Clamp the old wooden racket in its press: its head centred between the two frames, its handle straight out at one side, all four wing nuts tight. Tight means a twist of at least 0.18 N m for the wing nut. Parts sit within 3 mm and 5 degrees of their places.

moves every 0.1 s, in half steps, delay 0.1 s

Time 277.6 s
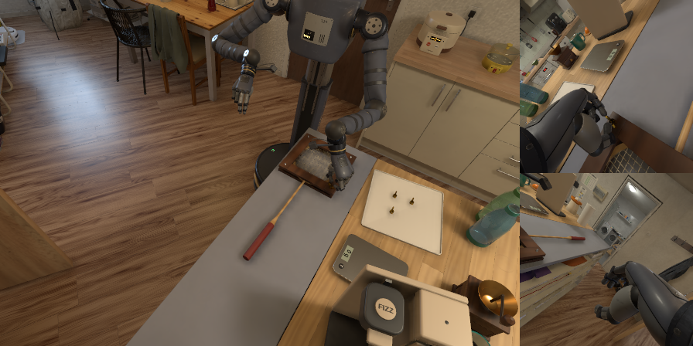C550 R490702506492593463480462410042t515518624i524575626m506575626r490540566l478539559e456687613 L581729431499600500448500586006t518468606i518439608m507456574r490460566l479461560e629696508

L497502505502386498500
L495504505504392497500
L495508505504406499500
L496512503502426500500
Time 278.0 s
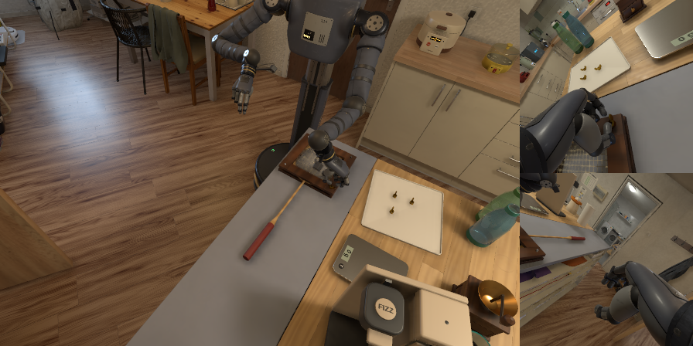C550 R490702506492593463480462410042t515518624i524575626m506575626r490540566l478539559e456687613 L580730431499600499402499518006t518468606i518439608m507456574r490460566l479461560e604690503

L498514502502450498500
L499508504502476498500
hold
hold
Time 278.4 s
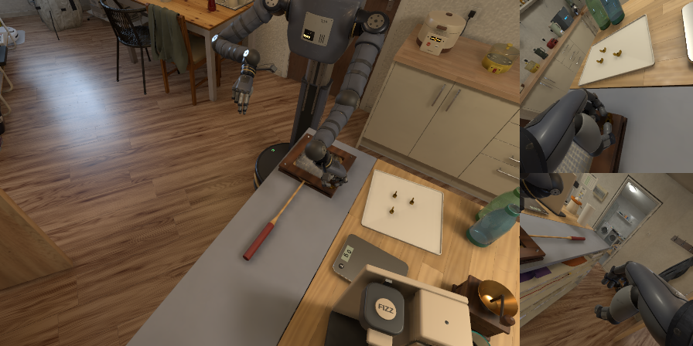C550 R490702506492593463480462410042t515518624i524575626m506575626r490540566l478539559e456687613 L580732431500600500401500487006t518468606i518439608m507456574r490460566l479461560e593679499

hold
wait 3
L502500500
hold
hold
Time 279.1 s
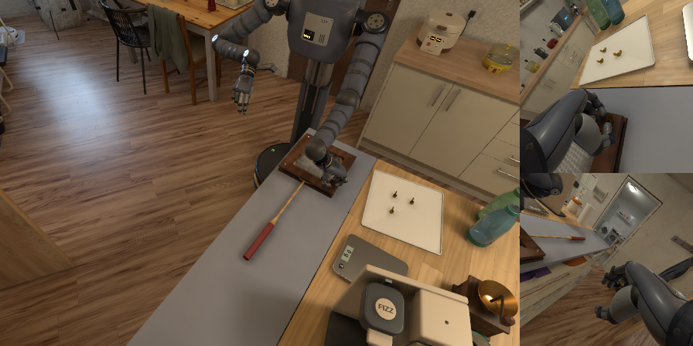C550 R490702506492593463480462410042t515518624i524575626m506575626r490540566l478539559e456687613 L580732431500600500401500487006t518468606i518439608m507456574r490460566l479461560e593679499

L500504500500528502500
L502510500500558502500e553558527
L504510501500584500500e579568533
L504506499500602500500e600562535
